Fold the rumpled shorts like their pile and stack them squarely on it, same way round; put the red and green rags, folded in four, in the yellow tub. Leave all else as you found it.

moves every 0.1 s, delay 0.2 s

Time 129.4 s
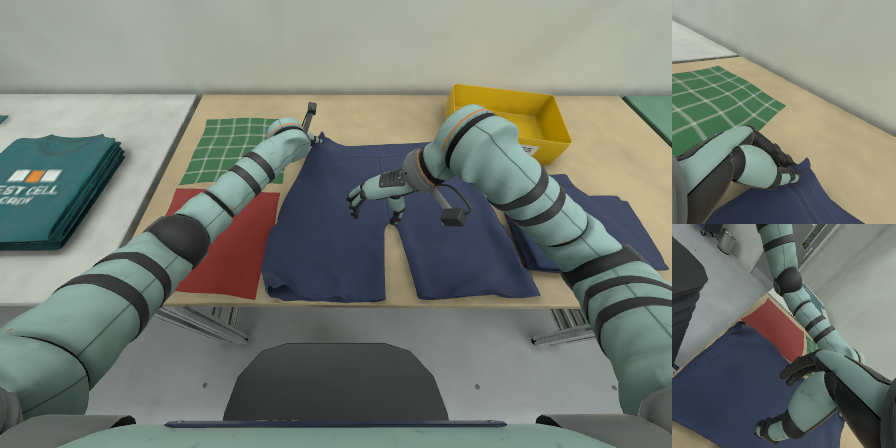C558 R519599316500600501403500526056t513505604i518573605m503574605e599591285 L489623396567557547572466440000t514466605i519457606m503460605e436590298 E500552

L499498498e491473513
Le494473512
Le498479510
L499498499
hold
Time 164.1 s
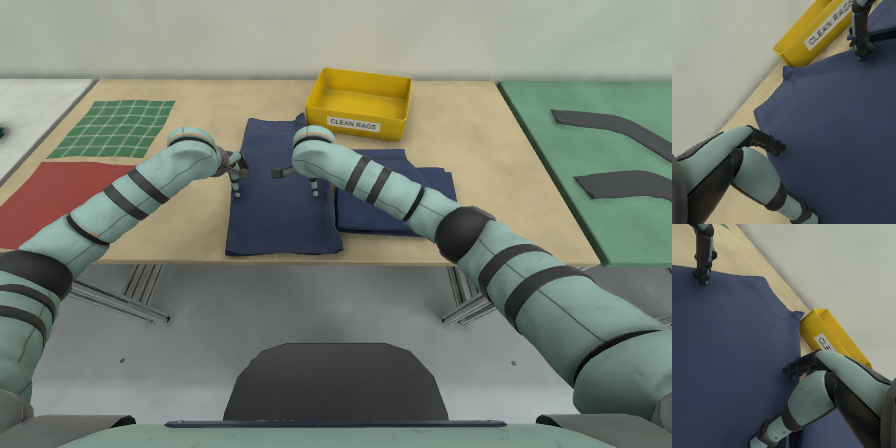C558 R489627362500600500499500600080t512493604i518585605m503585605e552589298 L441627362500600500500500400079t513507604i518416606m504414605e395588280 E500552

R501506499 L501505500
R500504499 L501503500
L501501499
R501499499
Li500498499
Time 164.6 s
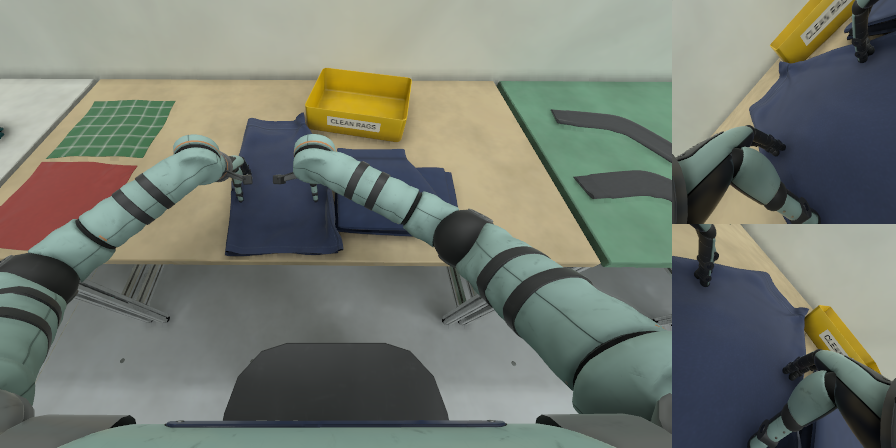C558 R488630362500600500499500600080t512493604i518585605m503585605e552590298 L441630362500600500500500400079t513507604i518416606m504414605e395589279 E500552

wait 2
R501500499m500501500 L501500499
R501501499i500501500 L501501499i501496498
Li501496498
Rm500500501 Li501496498
Li500496498m499500500
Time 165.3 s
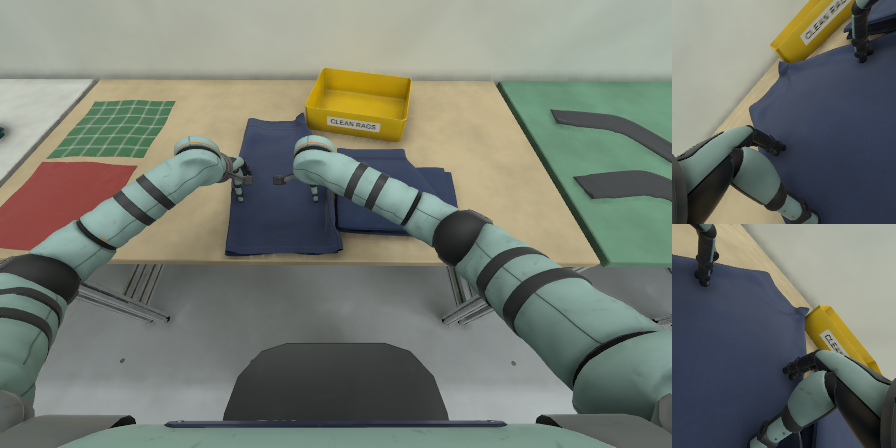C558 R488631362500600500499500600081t512493604i518586605m503586605e552590298 L441631362500600501500501400079t512507604i518416606m504414605e395590280 E500552

Rt501501500 Li500496497
Li500495497
Lt501500500i501495497
Li500498500
Rt500506501i500498500m500497500 Lt500496501i500510502m500504500
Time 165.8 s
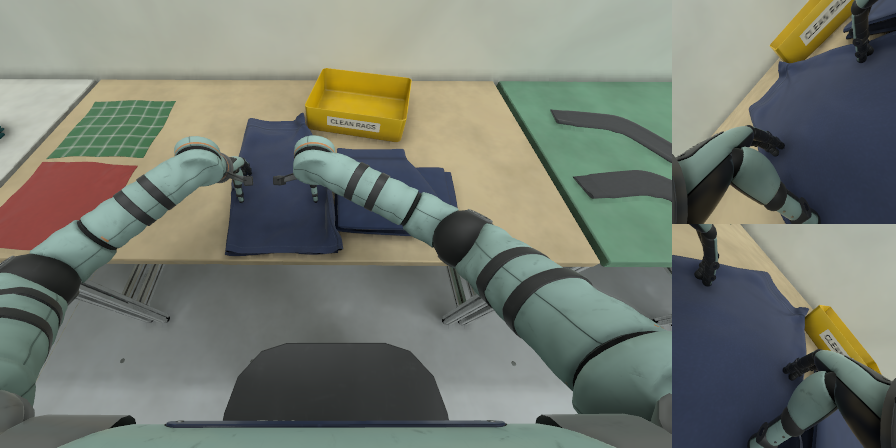C558 R488631362500600500499500600081t513493604i518586605m503586606e552590298 L441631362500600501500501400080t512507604i518412603m503414605e395590280 E500552

Rt500507501i500497500m500496500 Lt500494500i500512502m500505500
Rt500506500i500496500m500496500 Lm500506500
Rt500505500i500495500m500495500 Li500506500m500506500
Rt500504500i500495500m500495500 Lt500495500i500507500m500506500
Rt500506500i500495500m500495500 Lt500493500i500507500m500506500
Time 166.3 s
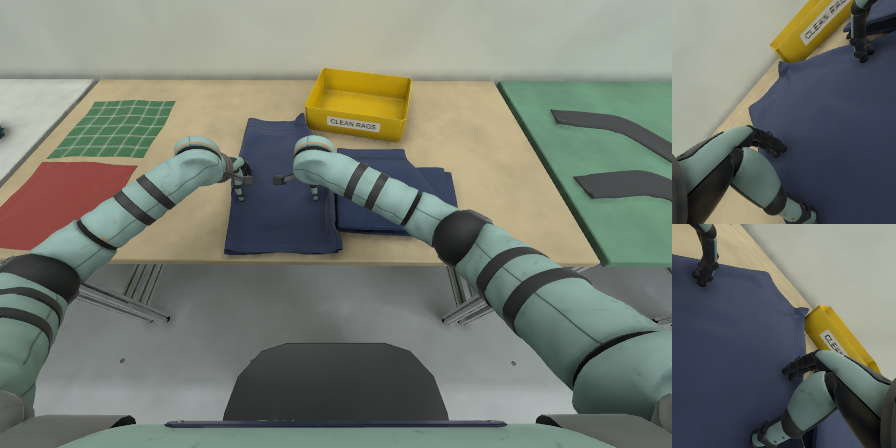C558 R488631362500600500499500600072t513499604i518582605m503584605e552590298 L441631362500600500500500400070t512503604i518422605m503418605e395590280 E500552

Ri500495500m500494500 Li500507501m500506501
Rt500506500i500495500 Lt500493501i500507501m500506501
Rt500506500i500495500m500494500 Lt500493500i500506500
Rt500506500i500494500m500494500 Lm500505500
Rt500506500i500494500 Li500504500m500505500
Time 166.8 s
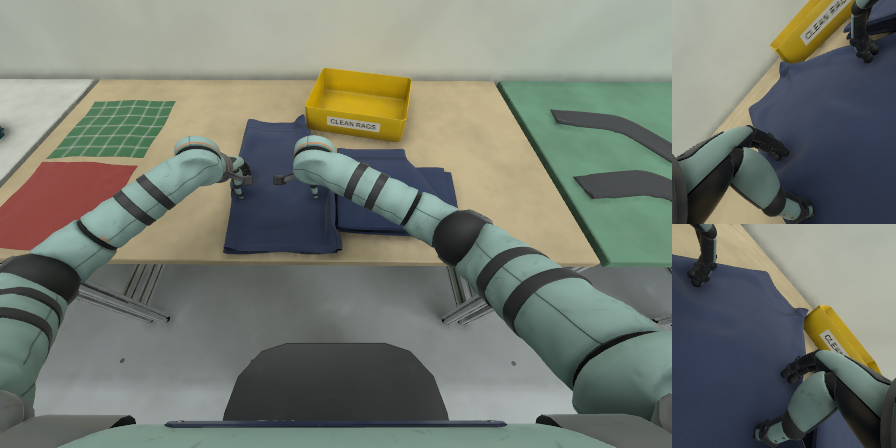C558 R488631362500600500499500600060t512504604i518576605m503578605e552590298 L441630362500600501500501400056t512497604i518430606m503425605e395590280 E500552

Ri500494500m500495500 Lt500494500i500505500m500505500
Rt500505500i500494500m500495500 Lt500494500i500505500m500505500
Rt500505500i500495500m500495500 Li500505500m500505500
Rt500505500i500495500m500495500 Lt500494500i500505500m500505500
Rt500505500i500495500m500495500 Li500505500m500505500
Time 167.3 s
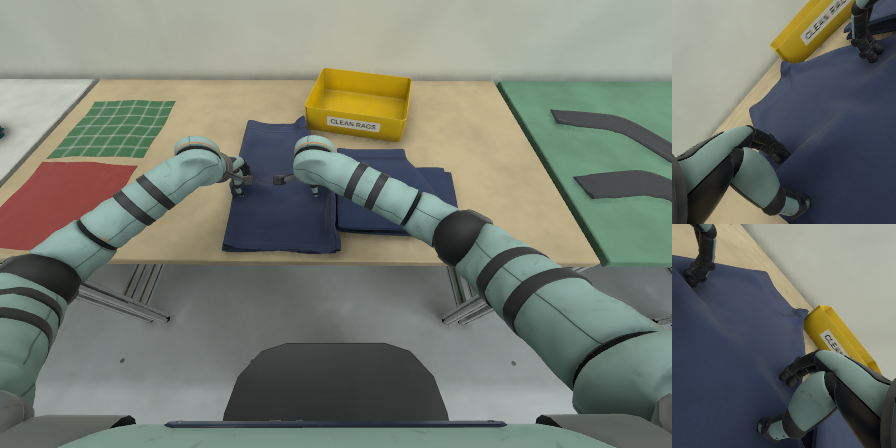C558 R488631362500600500499500600049t512509604i518569605m503571605e552590298 L441630362500600501500501400046t512491604i518435605m503430605e395590280 E500552

Ri500495500 Lt501495500i500506500m500505500
Rt500504500i500495500m500496500 Lt501495500i500506500m500505500
Rt501505500i500495500m500496500 Li500506500m500505500
Ri500495500m500496500 Lt500495500i500507500m500505500
Ri500495500m500496500 Li500507499m500505500
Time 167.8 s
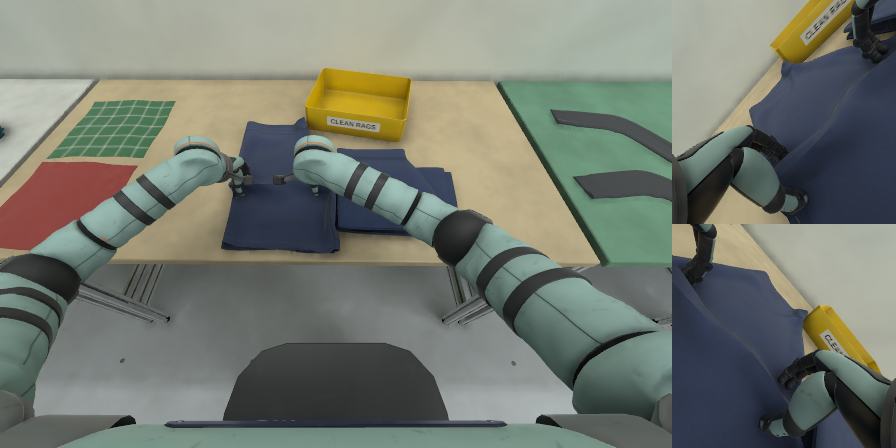C558 R488631362500600500499500600041t512512604i518564605m503566605e552590298 L441630362500600501500501400036t512487604i518441606m503435605e395590280 E500552

Rt500505500i500495500m500496500 Lt500495500i500508499m500505500
Ri500495500m500496500 Lt500495500i500507499m500505500
Rt500505500i500495500m500496500 Li500506500m500506500
Rt500505500i500494500m500496501 Lt500495500i500506500m500506500
Rt500505500i500494500m500496501 Lt501494500i499507500m500506500
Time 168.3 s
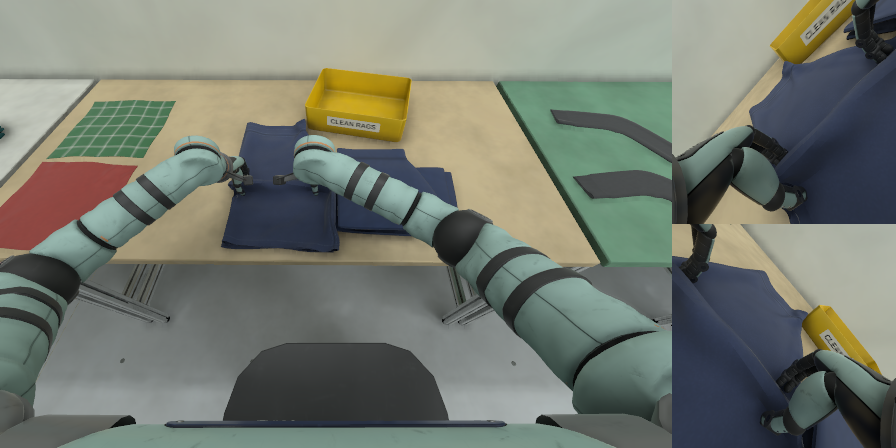C558 R488631362500600500499500600033t512515605i518559606m503561605e552590298 L441630362500600500500500400026t512484605i518448606m503442606e395590280 E500552

Rt500506500i500493500m500495500 Li499508499m500506500
Rt500506500i500493500m500494500 Lt500493500i500509499m500506500
Rt500507499i500492499m500494499 Lt500493500i500510498m500506500
Rt500507499i500491499m500494499 Lt500497499m500507499
Rt500507499i500492499m500494499 Lm500507499
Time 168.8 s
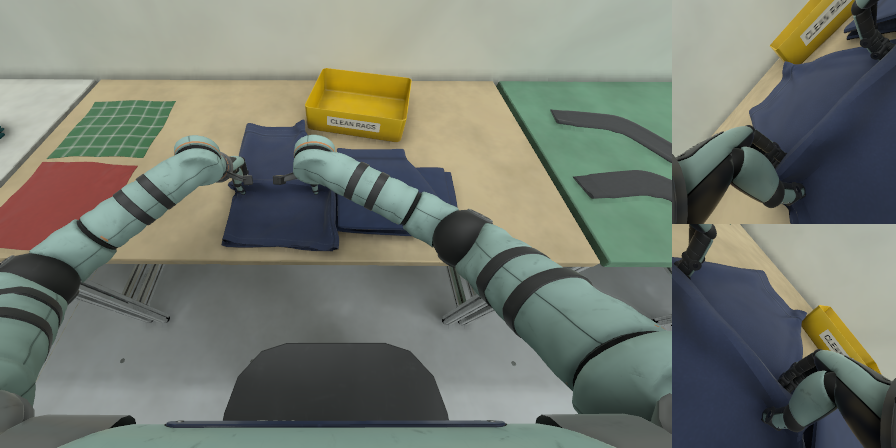C558 R488630362500600500499500600022t512519605i518552606m503555606e552590298 L441630362500600500500500400015t512480605i518455606m503450606e395590280 E500552

Rt500502499i500492499m500495500 Li499502499m500507499
Ri500498499m500496500 Lm500506500
Rt500502500m500495500 Lt501496500m500507499
Rm500495500 Lt501487498i500506498m501504498
Rt500502500m500495500 Lt503474493i498513493m501508495
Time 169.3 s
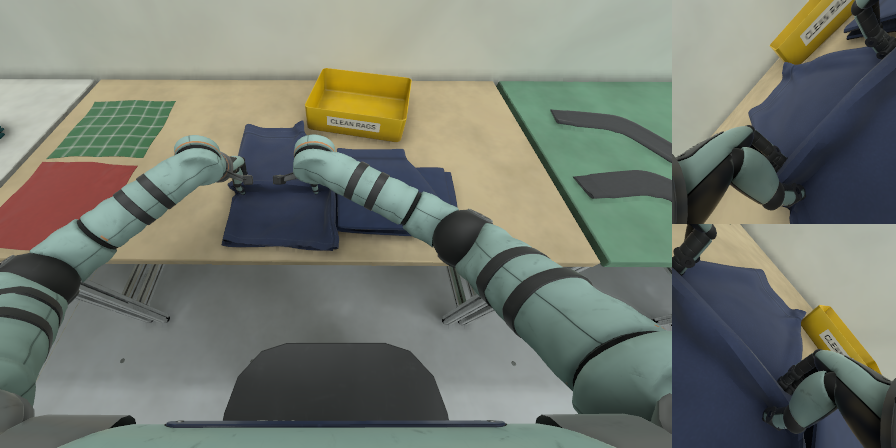C558 R488631362500600500499500600017t512518605i518548606m503548605e552590298 L441630362500600500500500400011t512483605i517461604m503456607e395590280 E500552

Rm500494500 Lt504463485i497520488m501511493
Rm500493499 Lt505463485m501512493
Rt501514498i499493498m501496498 Li496520488
Rt502527492i499485494m501492495 Lt505465484
Rt504537485i498479490m501489493 Lt505464484m501513493
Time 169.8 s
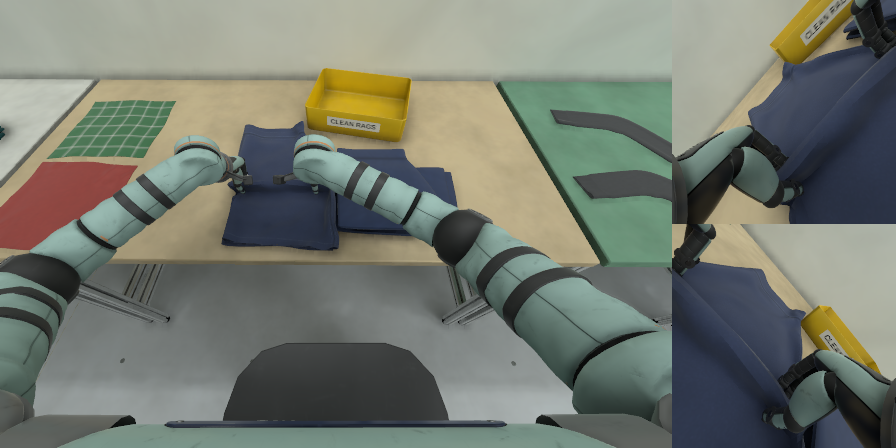C558 R488630363500600500499500600013t512519605i518546605m503544606e552590299 L441630362500600500500500400006t512478605i518462604m504458605e395590280 E500552

Rt504533484i498481489m501489493
Ri497481490 Lt505463484m501514493
Rt503532485m502488494
Rt503533484i498480489
Ri498479489m503488494 Lm501514492
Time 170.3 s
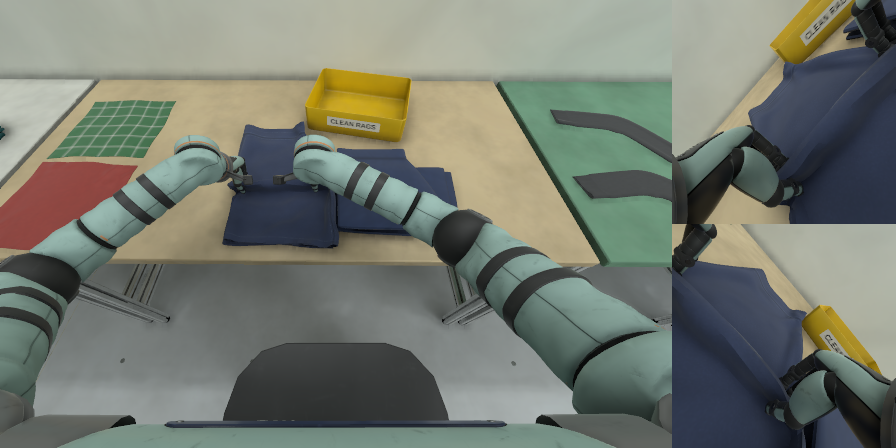C558 R488631363500600500499500600005t513526604i518543605m501542605e552590299 L441630362500600500500500400005t512478605i518462604m504459606e395589280 E500552

Rt504534484i498478489m502487493 Lt505463483
Rm502487493
hold
Ri498478488m501486493 Lt505462483
Rt503535483
Ri498478488
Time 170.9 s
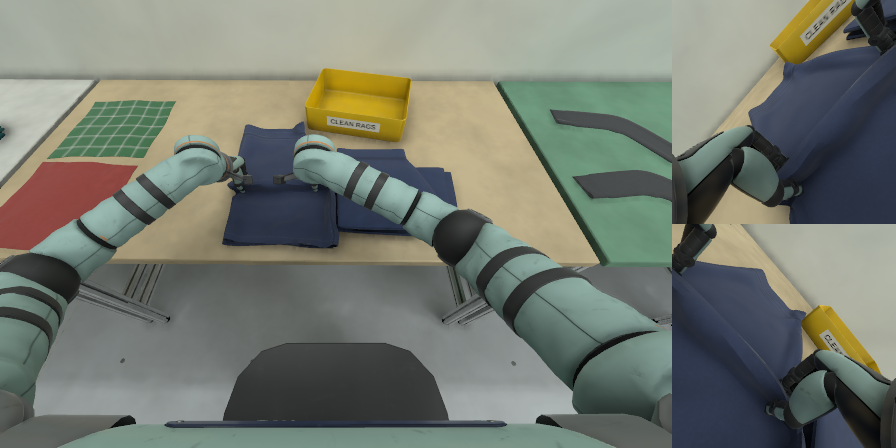C558 R488630363500600500499500600004t514525604i518542605m503541606e552590299 L441630362500600500500500400005t512478605i518462604m503459606e395589280 E500552

hold
hold
hold
Rt504536483
hold
hold
Ri497478488m502486492
hold
hold
hold
Rt503537482i497478487
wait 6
R501499499 L500499500
R501496499 L500496500
R501491499 L501491499
R501486499 L501486499
R501482499 L501483499
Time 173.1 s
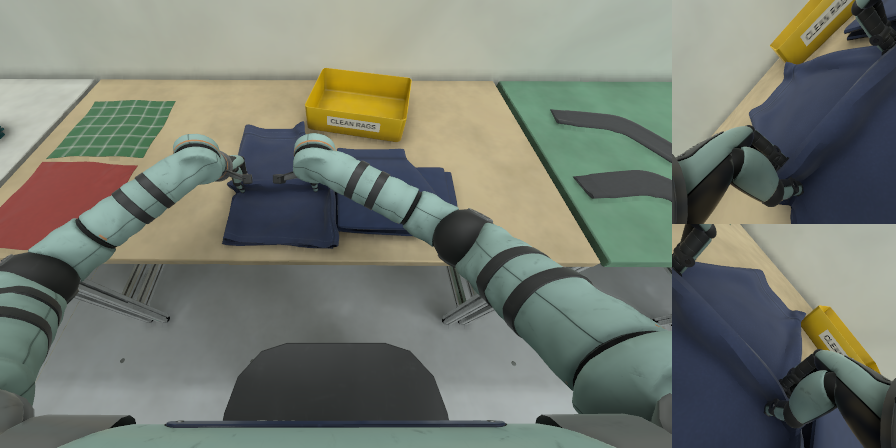C558 R488629362500600500499500600004t514524605i518542605m503541606e552590298 L441629362500600500500500400004t512478605i518462604m503459606e395589280 E500552

R501480498 L501481498
R501481498 L501480498
R501481499 L501480499
R501481499e500491505 L501481500
R501481499 L501481499
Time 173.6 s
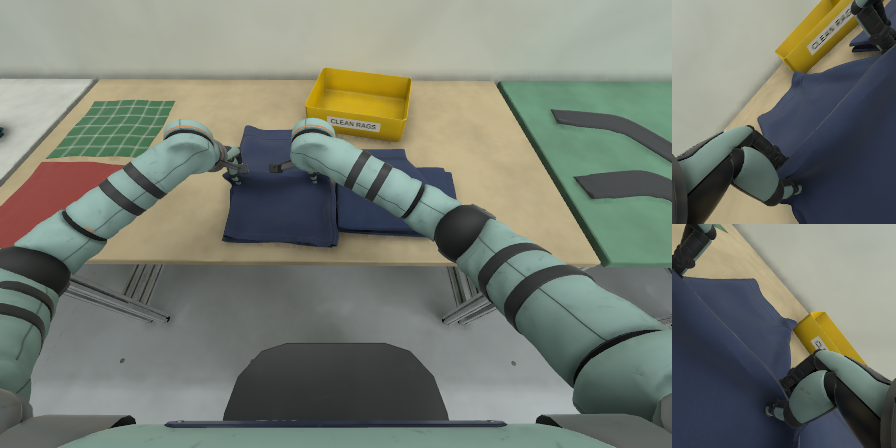C558 R488620362500600500499500600004t514524605i518542605m503541606e552587300 L441620362500600500500500400004t512477605i518462604m503459606e394585281 E500552

R501481499 L501480499
R501480499 L501481499
R501482499 L501482498
R501485498 L501484499
R501488498 L501488499
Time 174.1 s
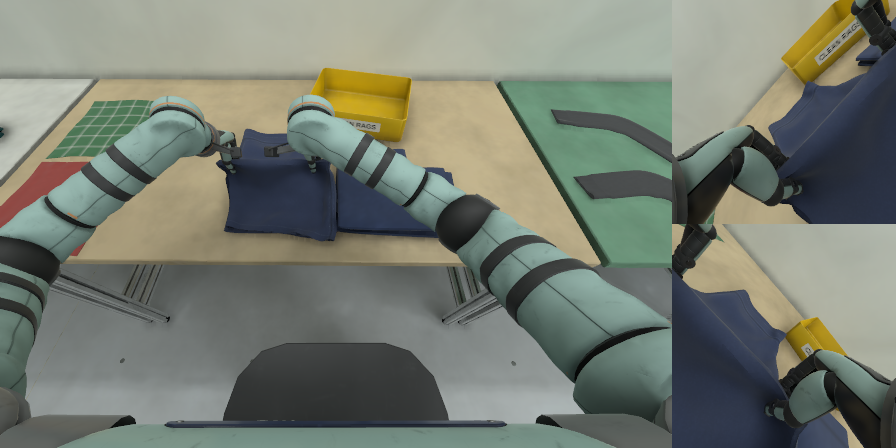C558 R488610362500600500499500600004t514524605i518541605m503541606e552584301 L441610362500600500500500400004t512477605i518462604m503459606e393580283 E500552

R501491499 L501491499
R501494499 L501494499
hold
hold
hold
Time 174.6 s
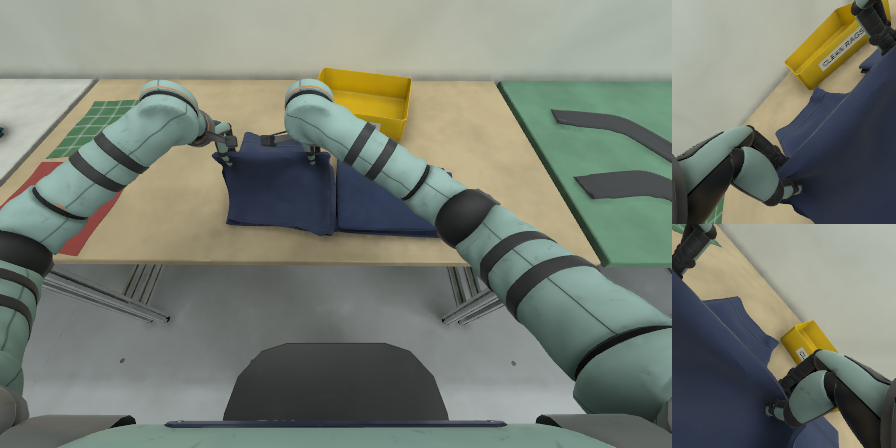C558 R488606362500600500499500600004t514524605i518541605m503541606e551582302 L441606362500600500500500400004t512477605i518462604m503459606e393578284 E500552

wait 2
R501495499501500500500 L501494498
R501490499502500501500 L501490498502500500500i496521487
R502485498503500501500 L501485499503500500500
R502481498503500500500e504489506 L501482499503500500500
R502479498504501500500e506483508 L502479498504500500500
R502477499505501500500e505485507 L502477498504500500500
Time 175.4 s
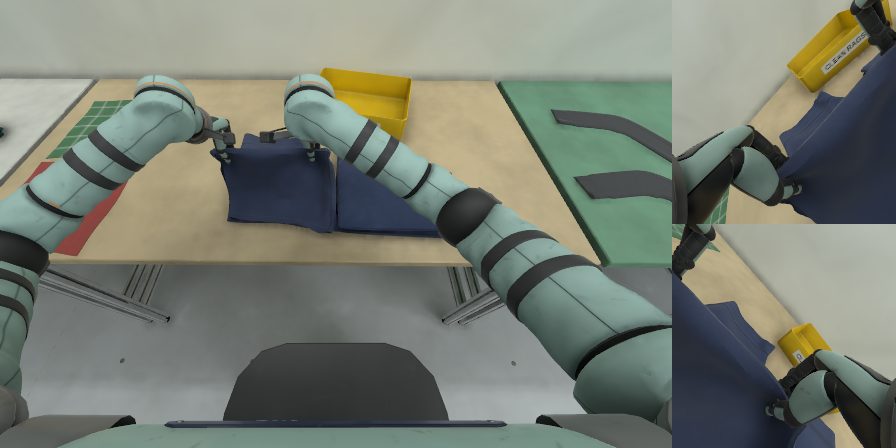C558 R488602362500600503499497600004t514524605i518541605m503541606e552580303 L441602362500600503500503400004t512477605i518462604m503459606e392576284 E500552

R502477499504500500500e505485506 L502477499504500500500
R502478498504500500500e504488505 L503478499505500500500
R503477499505500500500 L503478499505500500500
R504479499504500500500 L503478499504500500500
R504479499504500500500 L504478499505500500500
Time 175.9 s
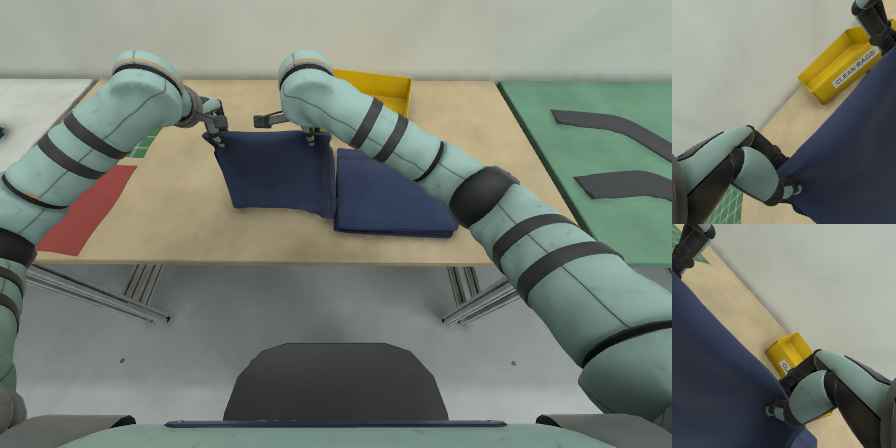C558 R489590362500599512500488599004t514525605i518542605m503541606e555573306 L442590362500599512500512401004t512477605i518462604m503459606e390572285 E500552

R504480499505500500500 L504480500505500500500
R504481500505500500500 L504481500504500501500
R504481500504500500500 L504481499505500501500
R504482499504500500500 L504482499505500500500
R504482499505500500500 L505482500505500500500
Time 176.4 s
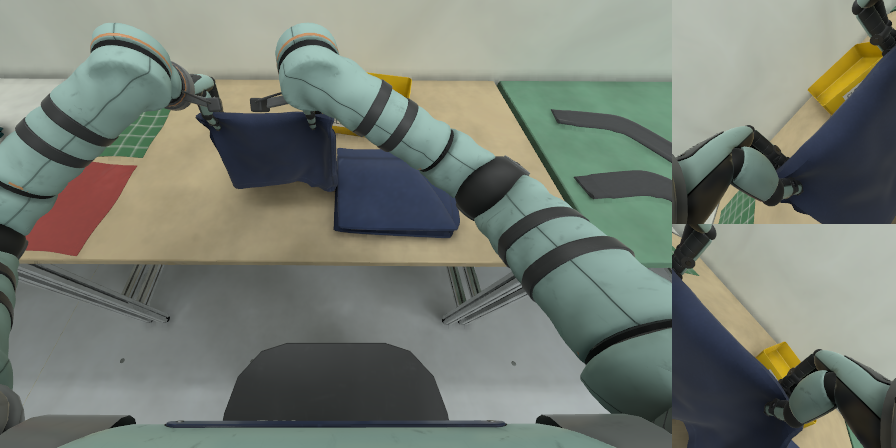C558 R491580363500598520499480598004t514525605i518542605m503541606e556570307 L444580363500598520500520402004t512477605i518462604m503459606e390569286 E500552

R506483500505500500500 L506482500505500500500
R509483500505500501500 L508483500505500500500
R512483501506500501500 L512483501505500500500
R516483502506500500500 L516482502505500500500
R520483503505500500500 L519483503506500500500
